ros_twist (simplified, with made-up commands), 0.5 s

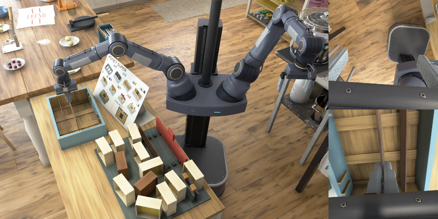R 187 -768 178, -1 -1 -100, 46 -89 0, 2. L 363 329 456, 0 0 -100, 0 -100 0, 110. Base. Camera 1408 -217 1314, -72 -1 -70, -4 100 2

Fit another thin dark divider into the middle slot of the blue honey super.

right_twist: {linear: {x: 0.002, y: 0.000, z: -0.023}, angular: {x: 0.00, y: 0.00, z: 0.00}}
right_gripper: {position: 0.000}
left_twist: {linear: {x: 0.000, y: 0.000, z: 0.000}, angular: {x: 0.00, y: 0.00, z: 0.00}}
left_gripper: {position: 0.110}
cmd_vel: {linear: {x: 0.000, y: 0.000}, angular: {z: 0.000}}
